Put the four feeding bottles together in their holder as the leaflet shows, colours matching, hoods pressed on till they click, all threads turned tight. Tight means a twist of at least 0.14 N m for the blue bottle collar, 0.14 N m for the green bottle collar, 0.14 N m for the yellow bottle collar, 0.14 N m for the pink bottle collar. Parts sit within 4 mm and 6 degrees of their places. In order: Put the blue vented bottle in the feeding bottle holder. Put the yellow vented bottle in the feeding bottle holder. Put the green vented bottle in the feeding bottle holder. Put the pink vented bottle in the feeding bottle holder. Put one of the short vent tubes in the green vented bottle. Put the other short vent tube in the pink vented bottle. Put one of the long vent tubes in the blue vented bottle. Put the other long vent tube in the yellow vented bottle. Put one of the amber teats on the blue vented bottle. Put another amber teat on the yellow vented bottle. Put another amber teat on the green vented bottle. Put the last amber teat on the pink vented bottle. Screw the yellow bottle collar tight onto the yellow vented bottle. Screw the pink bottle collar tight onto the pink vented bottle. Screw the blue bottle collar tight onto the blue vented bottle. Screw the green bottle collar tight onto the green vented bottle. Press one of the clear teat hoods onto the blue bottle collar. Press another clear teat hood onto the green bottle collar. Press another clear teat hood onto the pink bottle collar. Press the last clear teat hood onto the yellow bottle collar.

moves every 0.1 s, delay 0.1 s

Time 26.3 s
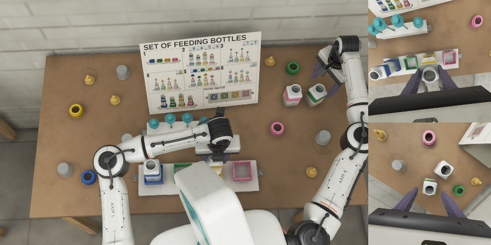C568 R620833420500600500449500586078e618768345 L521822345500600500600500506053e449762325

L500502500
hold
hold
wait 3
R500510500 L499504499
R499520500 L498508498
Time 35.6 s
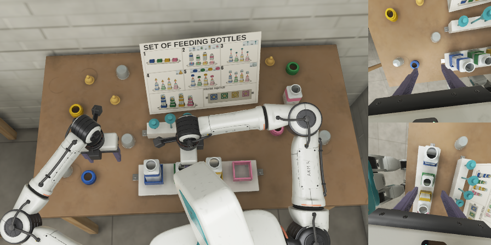C568 R501818348499600500495500600078e575747351 L432819345500600500600500505078e391769285

R548495536
R550504537
R550508537500499500500
R550509537
R550509536501499499500
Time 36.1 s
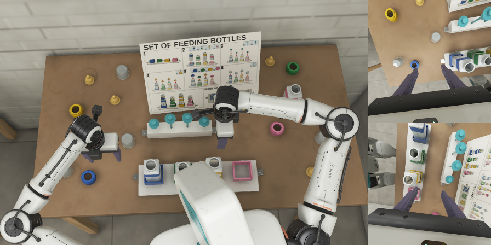C568 R528816368499600499493501600078e599750349 L432819346500600500600500505078e391770285

R550509536e529507490
R549508537500499499500
R549507537
R549508537
R550509537501499499500
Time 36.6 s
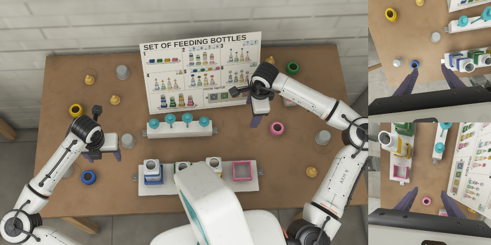C568 R553821386499600499491501600078e615756344 L432819346500600500600500505078e391770285

R550508537
R549508537
R549509537501499500500
R548511536
R546512535501499499500
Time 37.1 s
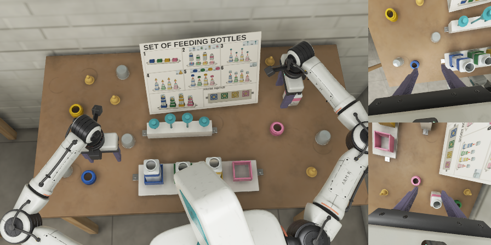C568 R581825407499600499490501599078e620762343 L432819346500600500600500505078e391770285

R535516528
R522517518
R510511509
R502503504
hold
